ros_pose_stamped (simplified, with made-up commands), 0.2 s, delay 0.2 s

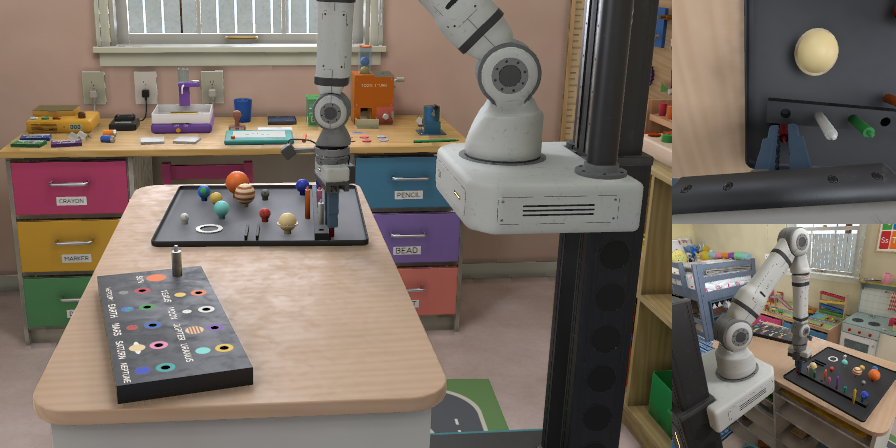R 383 -66 39, 0 0 -100, 13 -99 0, 10. Base. Camera 527 1598 553, -9 -95 -30, -100 9 1
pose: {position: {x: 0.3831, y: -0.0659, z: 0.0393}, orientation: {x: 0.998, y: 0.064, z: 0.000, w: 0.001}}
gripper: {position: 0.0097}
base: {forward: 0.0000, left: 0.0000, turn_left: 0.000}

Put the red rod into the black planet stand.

pose: {position: {x: 0.3884, y: -0.0608, z: 0.0552}, orientation: {x: 0.998, y: 0.064, z: 0.001, w: 0.001}}
gripper: {position: 0.0000}
base: {forward: -0.0001, left: 0.0000, turn_left: 0.000}
